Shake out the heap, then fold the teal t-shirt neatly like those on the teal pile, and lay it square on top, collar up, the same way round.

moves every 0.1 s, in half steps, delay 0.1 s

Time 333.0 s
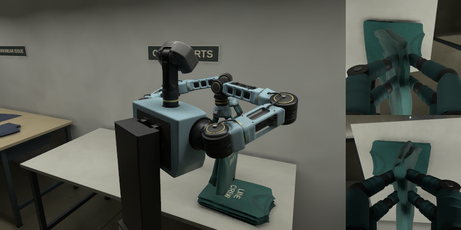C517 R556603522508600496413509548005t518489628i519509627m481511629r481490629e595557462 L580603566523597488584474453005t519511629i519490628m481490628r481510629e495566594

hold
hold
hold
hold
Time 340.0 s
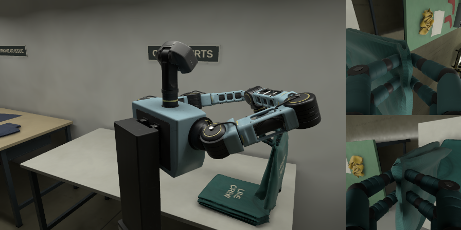C517 R608606496540588475425547547004t518488629i519508627m481510628r481489630e597551434 L633605538561570462559428464004t519512630i519492627m481491628r481511630e524578568

R521502483497500493500i500472482 L523504482496498491500
R521502483495500494500 L522504481496500491500
R519502484 L521504483496500491500
R517504485497500495500r500534477 L517502485496500491500
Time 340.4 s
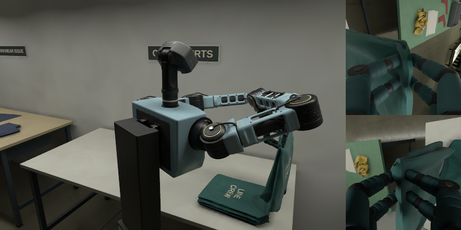C517 R612606492543586474427550546004t518488629i519508627m481510628r481489630e597552431 L638606534564565460556424466004t519512630i519492627m481491628r481511630e526579563

R512502488 L512502488
R507502492498500496500 L506500490
L500498496498500496500
R499498498
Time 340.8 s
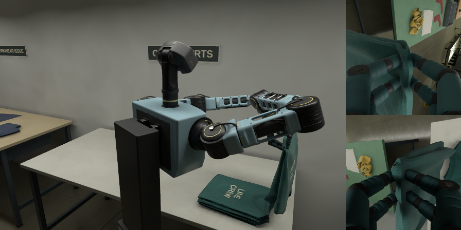C517 R616607490544585473428552545004t518488629i519508627m481510628r481489630e597553429 L642607532566562458553422467004t519512630i519492627m481491628r481511630e528580559

R497498499499500498500
L494498501
R496498500
hold
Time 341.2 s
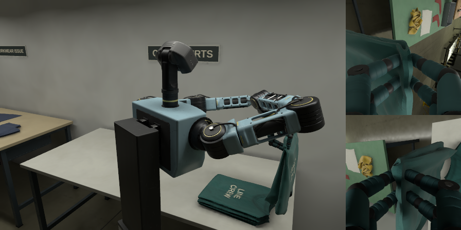C517 R616607490545585472428553545004t518488629i519508627m481510628r481489630e597553429 L642607532567561458552421467004t519512630i519492627m481491628r481511630e528580559

hold
hold
hold
R495496503 L490496503
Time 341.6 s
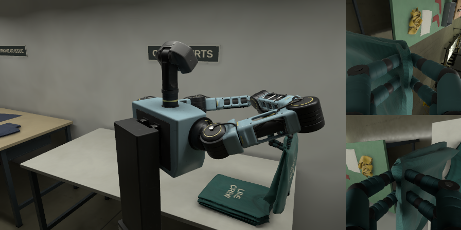C517 R616607490545585472428553545004t518488629i519508627m481510628r481489630e597553429 L642607532567561458552421467004t519512630i519492627m481491628r481511630e528580559

R493496503
L490498503
L492498502
hold
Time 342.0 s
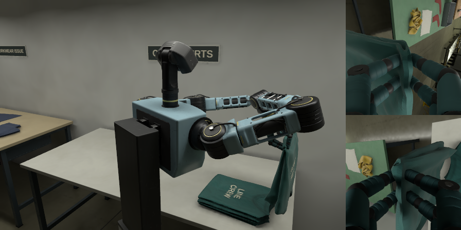C517 R616607490545585472428553545004t518488629i519508627m481510628r481489630e597553430 L642607532567561458552421467004t519512630i519492627m481491628r481511630e528580560

hold
hold
hold
hold
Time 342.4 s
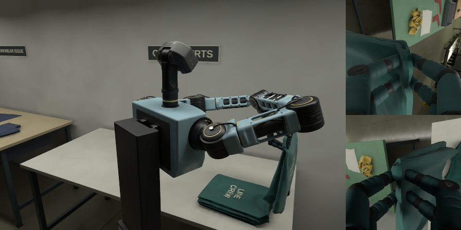C517 R615607490545585472428553545004t518488629i519508627m481510628r481489630e597553430 L642607532567561458552421467004t519512630i519492627m481491628r481511630e528580560

hold
hold
hold
hold
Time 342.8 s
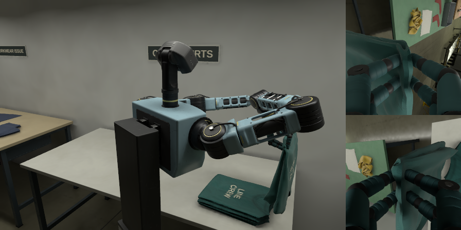C517 R615607490545585472428553545004t518488629i519508627m481510628r481489630e597553430 L642607532567561458552421467004t519512630i519492627m481491628r481511630e528580560

hold
R496500502 L494500501
R495504503 L492504502
R495508503 L493508503500498500500
R494512505 L491512504501498502500
R494516505500500500500 L491516504
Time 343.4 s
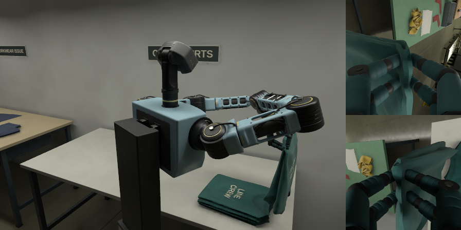C517 R615608490545585472428553545004t518488629i519508627m481510628r481489630e597553430 L641608532567561458552421467004t519512630i519492627m481491628r481511630e528581560

R492518506 L489518505
R492520506 L490518507
R490518507 L488518508501500502500
R488518508 L486518509
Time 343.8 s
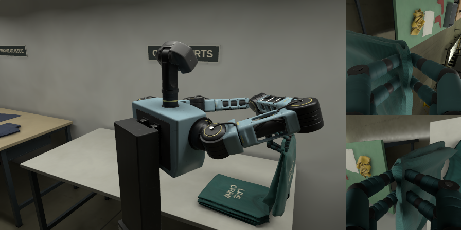C517 R615611491545585472428553545004t518488629i519508627m481510628r481489630e598554431 L641611533567562459553422467004t519512630i519492627m481491628r481511630e527582561

R488518508501500502500 L486518507
R488518508 L486518507501500502500
R490518507 L486518507
R488516508 L486516509
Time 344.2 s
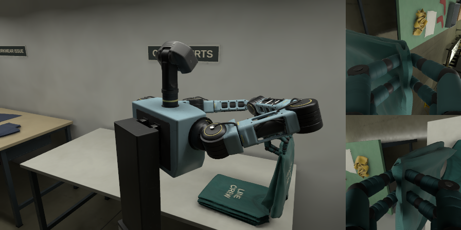C517 R613615493544585472428552545004t518488629i519508627m481510628r481489630e598555433 L639615534566563459554423467004t519512630i519492627m481491628r481511630e526584563

R488516508 L486516507501500502500
R486516509 L486514507
R486516507501500502500 L486514507
R486514507 L484514508
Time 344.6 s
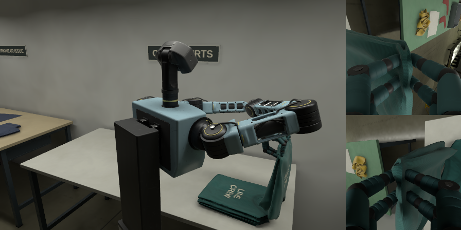C517 R612618494544585472427552545004t518488629i519508627m481510628r481489630e599556435 L638618536565564460555424467004t519512630i519492627m481491628r481511630e525585565

R486514507 L484514508501500502500
R485514510503500501500 L482514509
R483514510e500496513 L480512510
R482512509e499496516 L480512510
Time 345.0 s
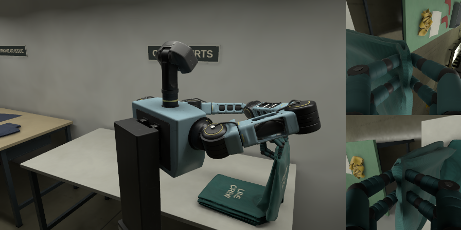C517 R610620495543586473427551545004t518488629i519508627m481510628r481489630e599557436 L636620537565565460556424466004t519512630i519492627m481491628r481511630e523587567

R482512509e501500515 L480512510501502502500
R480512510501500502500 L480512510
R480512510 L480512510
R482512509 L480512510
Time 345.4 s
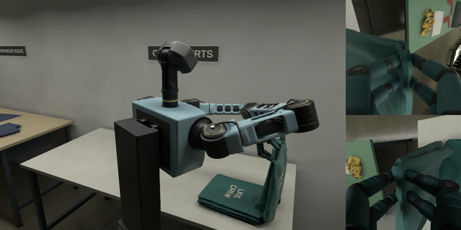C517 R607623497543587474427550546004t518488629i519508627m481510628r481489630e599557439 L633623539564566460556425466004t519512630i519492627m481491628r481511630e521588570

R482512509501500502500 L480512510501500502500
R481512511 L479512508
R480512510 L479512508
R482512509 L480512510501500502500
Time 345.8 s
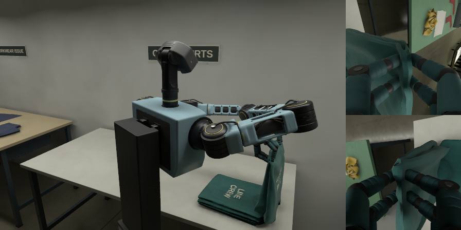C517 R605626499541587474426549546004t518488629i519508627m481510628r481489630e600558441 L630626540563567460557426465004t519512630i519492627m481491628r481511630e519589573

R482512509501500502500 L480512510
R483512510 L482512509503500501500
R482512509 L482512509503500501500
R482512509 L482512509
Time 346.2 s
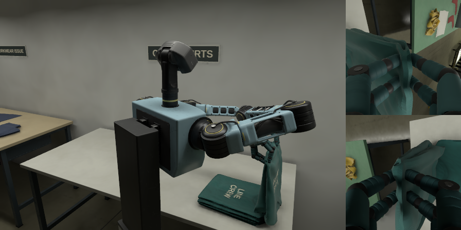C517 R602628500541588474426548546004t518488629i519508627m481510628r481489630e600559443 L628628542563568461558426465004t519512630i519492627m481491628r481511630e517590576

R482512509 L482510509501500502500
R482512509503500501500 L482510509501500502500
R482512509 L482510509501500502500
R482512509 L481512507501500502500
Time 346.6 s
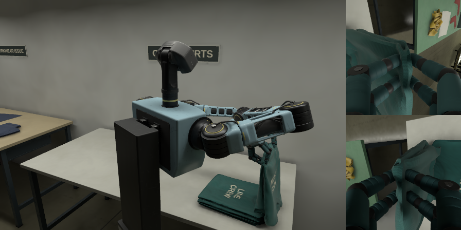C517 R599631502540588475425548547004t518488629i519508627m481510628r481489630e600560446 L625631544562569462558427464004t519512630i519492627m481491628r481511630e515591578

R482512509 L482512509502500504500
R482512509 L480512510
R482512509501500502500 L482512509
R482512509 L482512509501500502500
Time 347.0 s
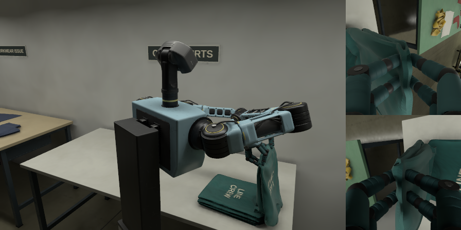C517 R597633504540588475425547547004t518488629i519508627m481510628r481489630e600562449 L622633545561570462560428463004t519512630i519492627m481491628r481511630e513592580

R482512509 L482512509
R482512509 L482512509501500502500
R482512509501500502500 L482512509501500502500
R482512509 L482512509502500504500
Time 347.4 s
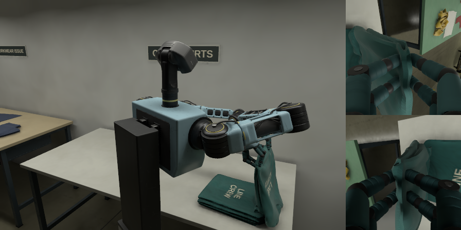C517 R594635505539589475425546547004t518488629i519508627m481510628r481489630e599563451 L620635547560571463560429463004t519512630i519492627m481491628r481511630e511593582

R484514508 L481512507
R484514508 L482512509
R484514508 L482512509501500502500
R482512509501500502500 L484512508
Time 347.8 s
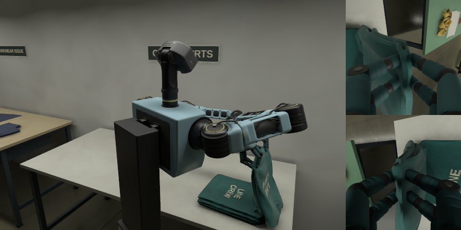C517 R591638507538589476425546547004t518488629i519508627m481510628r481489630e599564454 L617638549559572463561431463004t519512630i519492627m481491628r481511630e509594583

R482512509 L484512508
R484512508 L482512509501500502500
R484514508503500501500e496502515 L482512509
R484514508 L483514506
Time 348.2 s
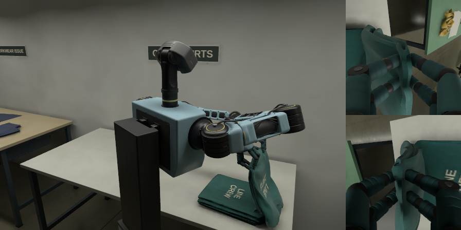C517 R589640508538589476424545547004t518488629i519508627m481510628r481489630e599566456 L615640550559573464562431462004t519512630i519492627m481491628r481511630e507594585

R484512508 L483514506503500501500
R484512508501500502500 L484514508
R484512508 L484512508
R484514508501500502500 L484512508501500502500
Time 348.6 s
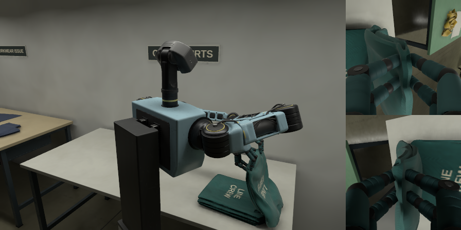C517 R586643510537590477424544548004t518488629i519508627m481510628r481489630e598566459 L612643552558573465563432462004t519512630i519492627m481491628r481511630e505595586

R484514508 L484512508
R486512507501500502500 L484512508
R487510506 L485510505501502502500
R489508505 L488508503
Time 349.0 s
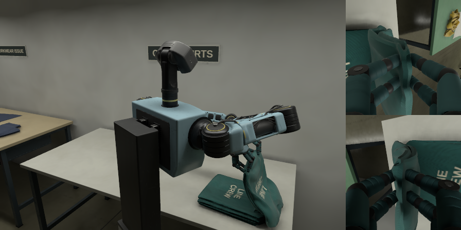C517 R584646512536590477424543548004t518488629i519508627m481510628r481489630e597568461 L610645553557574465563433461004t519512630i519492627m481491628r481511630e503596587

R492506502 L492506502
R494504501
hold
L497498499
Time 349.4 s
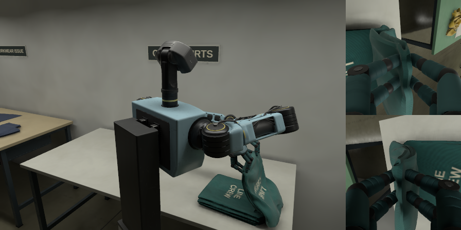C517 R583647512536590477423543548004t518488629i519508627m481510628r481489630e597569463 L608647554557574465563433461004t519512630i519492627m481491628r481511630e502597588

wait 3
R499498498
R500498496 L501498497
hold
R500500496 L500498496
R499500498
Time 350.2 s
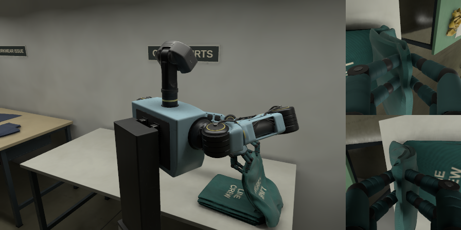C517 R583647512536590477423543548004t518488629i519508627m481510628r481489630e597569462 L609647554557574465563433461004t519512630i519492627m481491628r481511630e502597587

hold
hold
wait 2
R496498500 L496500500
R494500501 L494500501
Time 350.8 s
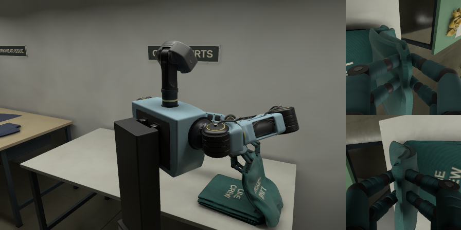C517 R583647512536590477423543548004t518488629i519508627m481510628r481489630e597569462 L609647554557574465563433461004t519512630i519492627m481491628r481511630e502597587

R490500503503500501500 L491500504
R487500506 L487500506501498502500
R484500508 L484500508
R482502509 L482500509501500502500
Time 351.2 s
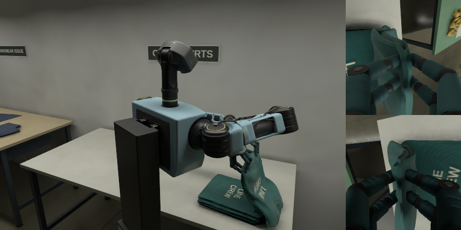C517 R581647513535591478423542548004t518488629i519508627m481510628r481489630e597569463 L607647555556575465564434461004t519512630i519492627m481491628r481511630e501597588

R482502509501500502500 L480500510
R482500509 L480502510501500502500
R480500510 L480502510501500502500
R480500510 L479502508
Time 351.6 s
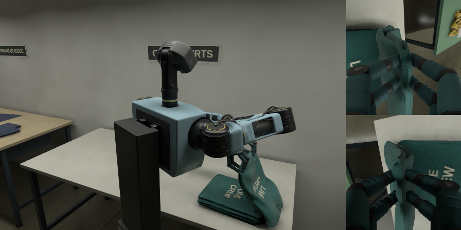C517 R578648515535591478423541548004t518488629i519508627m481510628r481489630e596570465 L604648557556575465564434461004t519512630i519492627m481491628r481511630e499596590

R480502510501500502500 L480500510501500502500
R480502510 L482500509
R482502509 L482500509502500504500
R482502509503498501500 L482502509
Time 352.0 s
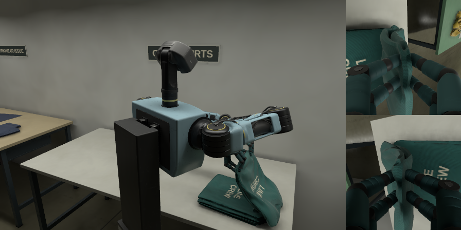C517 R575648517534591478422540549004t518488629i519508627m481510628r481489630e595571468 L601648559555576466565435460004t519512630i519492627m481491628r481511630e496596591

R482500509 L482502509
R480500510503500501500 L480502510503500501500
R480500510501500502500 L480500510
R482502509501500502500 L480500510
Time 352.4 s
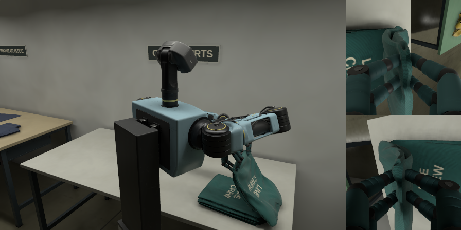C517 R572648519534592479422539549004t518488629i519508627m481510628r481489630e594572470 L598649561554577467566436460004t519512630i519492627m481491628r481511630e494596593

R481502507501500502500 L482500509501500502500
R481502507 L482502509
R482502509503500501500 L481502507502502504500
R482500509 L482502509
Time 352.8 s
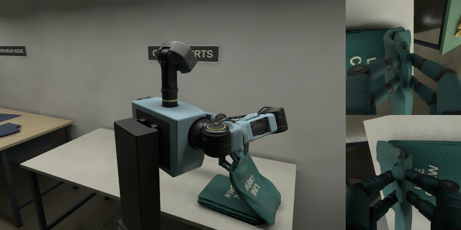C517 R569649521533592480422539549004t518488629i519508627m481510628r481489630e593573472 L595649562554578467566437459004t519512630i519492628m481491628r481511630e491596594

R482500509 L482502509
R484500508501500502500 L484500508501500502500
R487500504 L487500504
R490500503 L490500503
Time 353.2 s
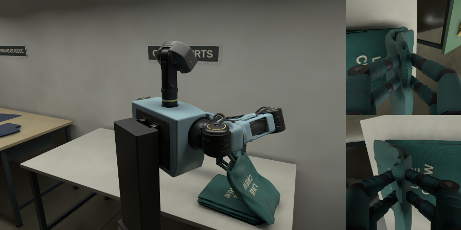C517 R567649522532593480421538549004t518488629i519508627m481510628r481489630e591573475 L593650564553578467567438459004t519512629i519492628m481491628r481511630e489595595

hold
hold
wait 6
R497500499 L497498499
R496502500 L496500500
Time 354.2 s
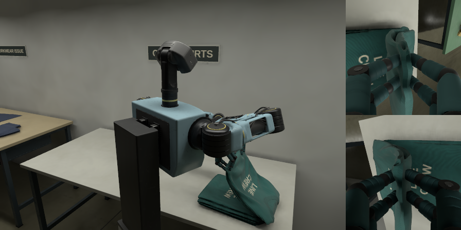C517 R566649523532593480421537549004t518488629i519508627m481510628r481489630e591574475 L592650565552579467567438459004t519512629i519492628m481491628r481511630e488595596

R492504502501500502500 L492502502
R488506503e494498510 L488506503501500502500
R487506506e494500510 L486508507
R486508507503500501500 L484508508
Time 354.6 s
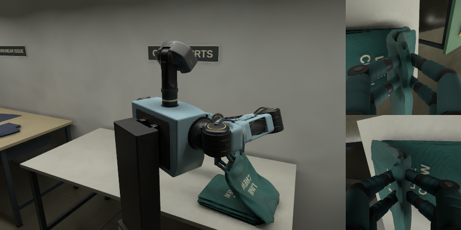C517 R564650524531593480421537549004t518488629i519508627m481510628r481489630e590574476 L590650565552579467567439458004t519512629i519492628m481491628r481511630e487595596

R484510508 L484508508503500501500
R484510508 L486508507
R484510508501500502500 L485510505502500504500
R486510507 L484510508
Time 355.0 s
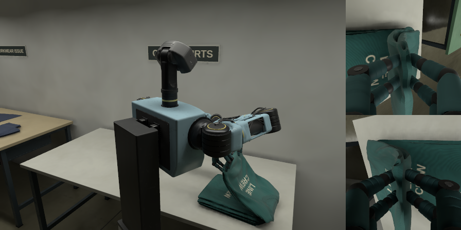C517 R562652526531593481421536549004t518488629i519508627m481510628r481489630e589575478 L588652567552580468568439458004t519512629i519492628m481491628r481511630e485596596

R486508507502500504500 L484508508
R486508507 L484508508503500501500
R484508508 L485508505
R483510506503500501500 L485508505
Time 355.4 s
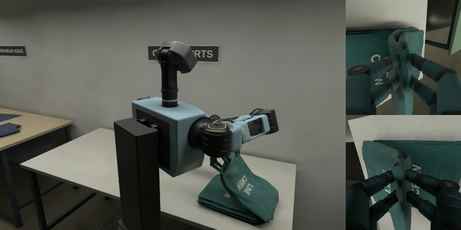C517 R559654527529594482420535550004t518488629i519508627m481510628r481489630e588577480 L585654569550580469568441457004t519512629i519492628m481491628r481511630e483596597

R483510506 L486508507501500502500
R485510505 L484510508
R486510507501500502500 L484510508502500504500
R486510507502500504500 L486508507
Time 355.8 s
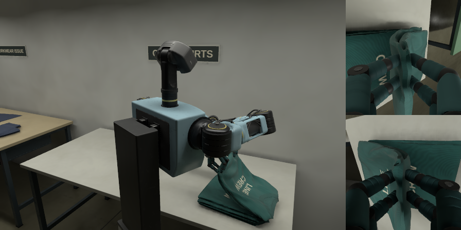C517 R557656529529594482420534550004t518488629i519508627m481510628r481489630e586578482 L583656571550581469569441457004t519512629i519492628m481491628r481511630e481596597

R486508507 L486508507
R487508504m500469480 L487506504501500502500
R490506503 L490504503
R494504501 L494502501
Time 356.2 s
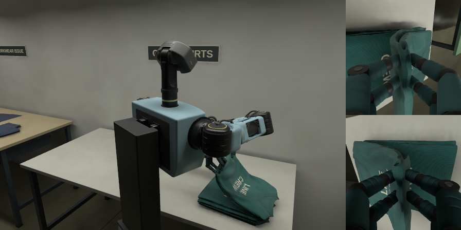C517 R554658530527595483420533550004t518488629i519508627m481510628r481489630e585580484 L580658572549582470570442457004t519512629i519492628m481491628r481511630e479596598

L496502500
hold
hold
hold
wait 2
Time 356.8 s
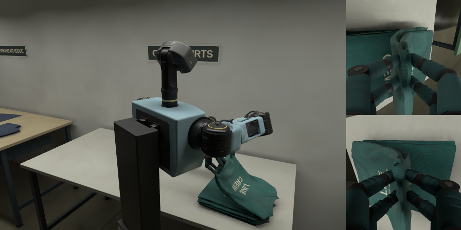C517 R554658531527595483420532550004t518488629i519508627m481510628r481489630e584580484 L580658573549582470570443457004t519512629i519491628m481491628r481511630e478597598

L500498496
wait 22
R498500496 L499500498
R496504497 L497502499
R495508498 L496506500
R494510501503500501500 L492510502503500501500
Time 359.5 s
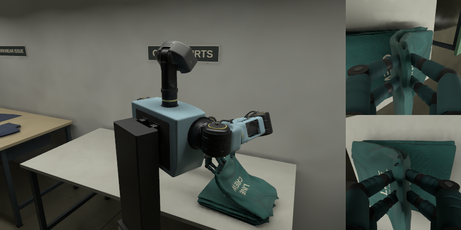C517 R554658531527595483420532550004t518488629i519508627m481510629r481489630e584580484 L580658573549582470570443457004t519512629i519491628m481491628r481511630e479597598

R490514503 L490514503
R490516503 L489516501
R489518501501500502500 L489518501501500502500
R489518501 L488518503
